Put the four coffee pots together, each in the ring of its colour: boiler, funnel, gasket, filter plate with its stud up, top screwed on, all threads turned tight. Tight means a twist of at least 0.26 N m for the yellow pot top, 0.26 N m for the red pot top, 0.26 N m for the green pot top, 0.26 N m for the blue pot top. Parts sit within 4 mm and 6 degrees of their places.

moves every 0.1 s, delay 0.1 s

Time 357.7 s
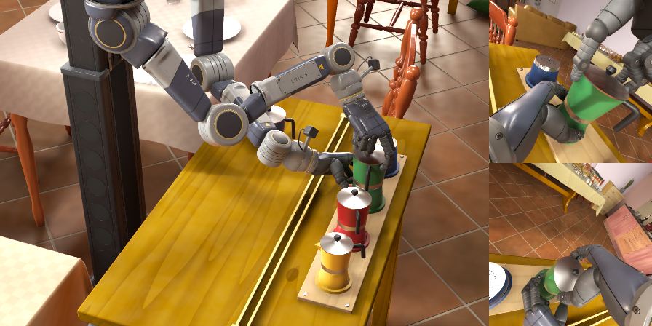C536 R570751607500600499557499418073t515506624i525593626m506593625r490543556l478542551e485718590 L570775608566548442434500425065t515495625i523417625m506414625r490459557l478459552e477738682

R499497502500547502500 Lt503470497i499514499m500515498l500499499
R498497502500532501500t505545490i497475499m500475496 Lt501491500i500504500m500504500l500500501
R498497502500516500500 Lt500501500i500499500m500499500r500501501l500501501
R498497501500506500500 Lt500502500i500498500m500498500
Lt500503500i500497500m500497500
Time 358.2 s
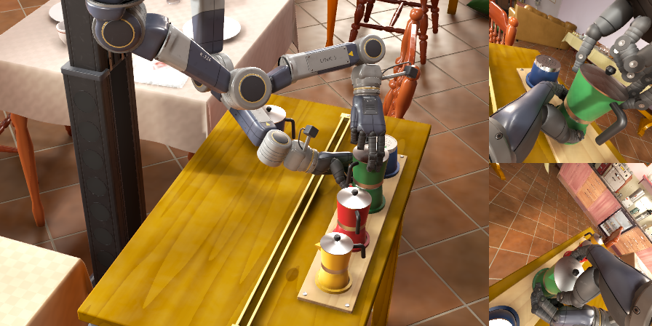C536 R570751608498600499501499400073t516506624i524593626m506593625r490543556l478542551e497706606 L570775609566548442434500425068t514497624i523415625m506412625r490459557l478459552e477738682

R499497500 Lt501504500i500495500m500496500
R499497500501500500500 Lt501506500i500490500m500492500r500500503l501500502
Lt501503500m500494500r500501504l501502503
R499498500501493499500 Li500495500l501501505
R499498500501476499500e487518476 Lt500499500r500500505
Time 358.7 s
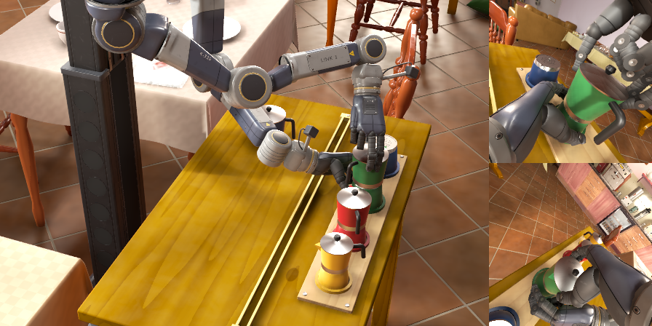C536 R570750608498600500501500400073t517506624i524593626m505593625r490543556l478542551e498705607 L570775609566548442434500425083t515503624i524405626m506405625r490460560l479461555e477738682

R498498500500460500500 L499499500
R497498500500451500500 Lr500499503l500500502
R497498500501446500500t502545490m501475496 Lr500500502l500500502
R497497500501444500500e467520461
R498497500501443499500
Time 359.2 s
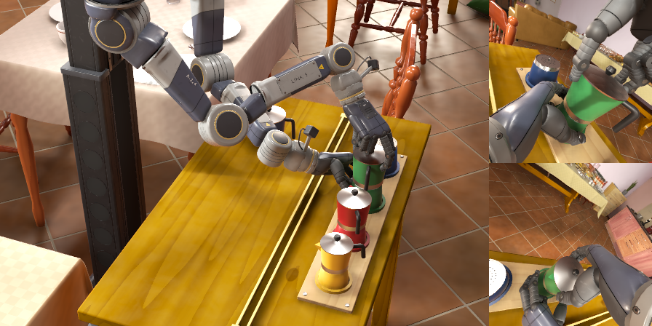C536 R570751607499600499574500433073t517506624i524593626m506593625r490543556l478542551e485718590 L570775608566548442434500425083t515502624i524405626m506404625r490460565l478461559e477738682

R498497501501444499500
R499497501500446500500e484499473
R499497500500449500500
R499497499501450500500
R500497499501450500500 Lt500495500i500504500m500505500
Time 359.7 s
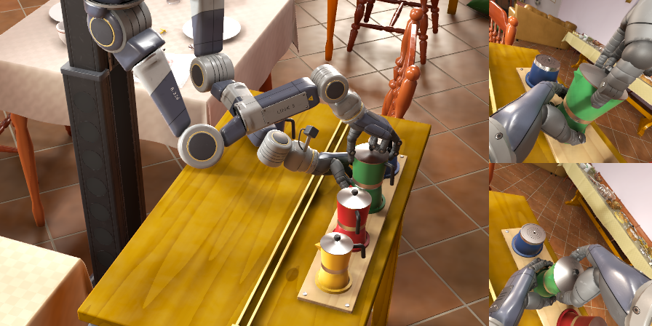C536 R569751607501600498596500527073t517506624i524593626m506593625r490543556l478542551e474721574 L570775608566548442434500425083t515502624i524405626m506404625r490460566l478461559e477738682

R500497499501450500500
R500496500501451500500 Lt500495500i500504500m500505500
R500496501501453500500t501545490 Lt500501500i500504500m500505500
R501496501500454500500 Lt500501500i500504500m500505500
R500496502500466500500 Li500504500m500505500
